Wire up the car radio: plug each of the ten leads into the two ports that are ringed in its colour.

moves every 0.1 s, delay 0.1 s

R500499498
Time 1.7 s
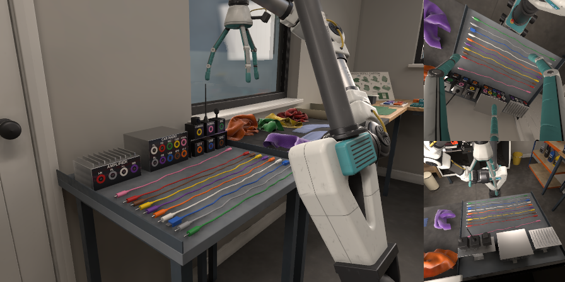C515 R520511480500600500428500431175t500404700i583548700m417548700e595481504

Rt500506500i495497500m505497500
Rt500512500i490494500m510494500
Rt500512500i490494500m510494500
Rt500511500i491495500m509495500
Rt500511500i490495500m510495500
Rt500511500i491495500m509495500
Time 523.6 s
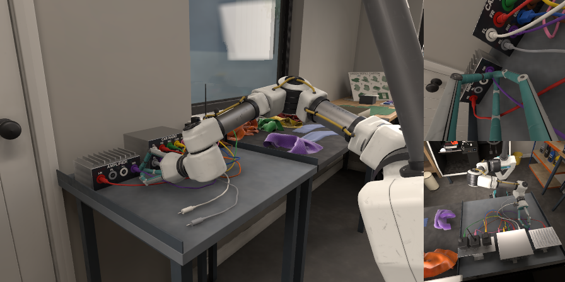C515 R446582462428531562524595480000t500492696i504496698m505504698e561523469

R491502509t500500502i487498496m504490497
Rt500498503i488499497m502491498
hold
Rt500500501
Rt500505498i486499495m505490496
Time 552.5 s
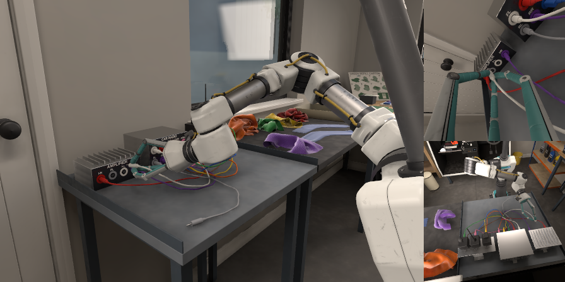C515 R445574448420536549531593481006t500482699i504502699m495503699e565507463

R491521506503512503500e468520486
R495514504e482512491
hold
hold
hold
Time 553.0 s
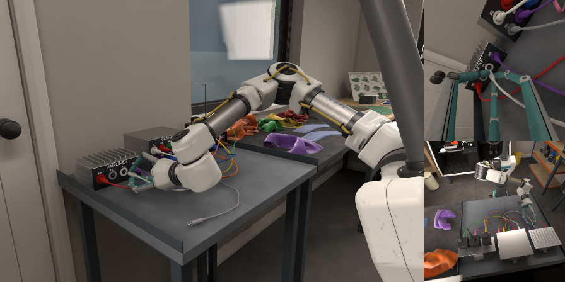C515 R442582452428530563523595481006t500482699i504502699m495503699e552513457

hold
hold
hold
R497500501500503500500t500510497i486492494m513493494
R493501503499506499500t500512496i483490492m516491492
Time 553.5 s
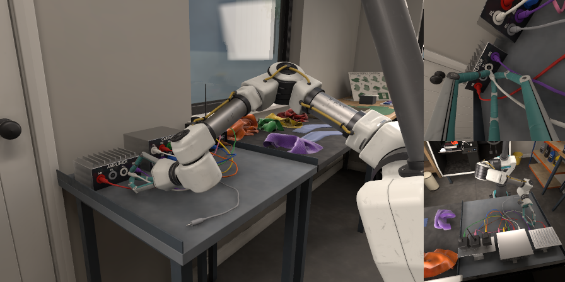C515 R442582452428530563523595481006t500482699i504502699m495503699e552513457

R491501504t500513496
R492500505
R494499505
R495499504
R495499503
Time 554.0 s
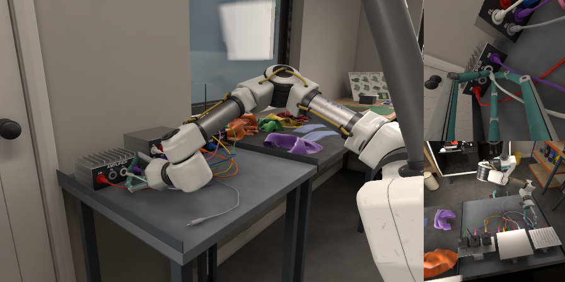C515 R439583454432531566523595479005t500482698i504502699m495502699e549515455

R496499503
R496499502
R496499503
R495499504
R494500505
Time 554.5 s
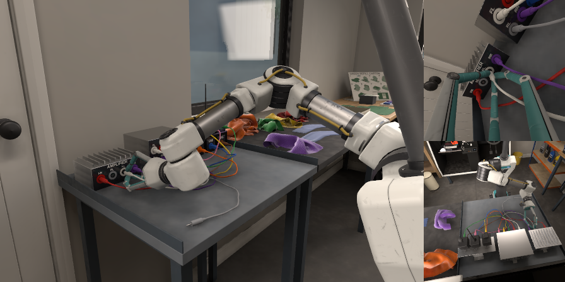C515 R437583456432531566522595479005t500483698i504502699m496503699e549516456

R495500505
hold
hold
hold
hold
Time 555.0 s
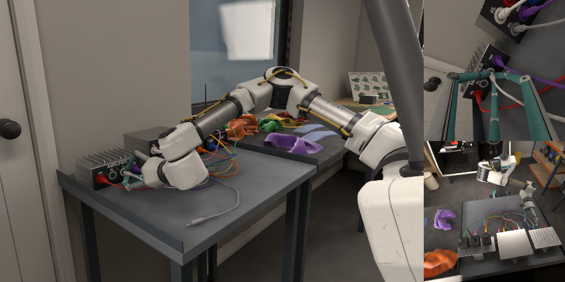C515 R436583457432531566522595479005t500484698i504502699m495503699e549517456

R497500503t500517495i475485487m523486488
R495500505t500520493i472484484m526484485
R493500507i472483484m527484485
R493500508
R493500507
hold
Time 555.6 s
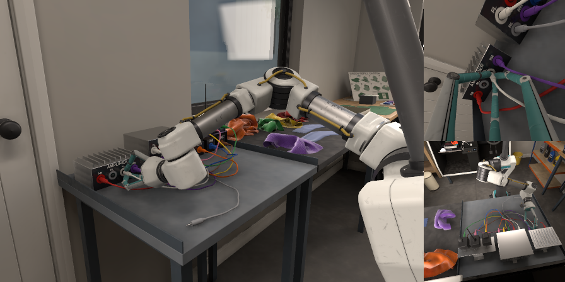C515 R436583458432531566522595479004t500486696i503503699m496505699e549517456

Rm526482485
hold
hold
R494501507t500524491i465478478m533478479
R493501508t500525491i463477477m535477478
R492501509i463477476m535476477e499501500
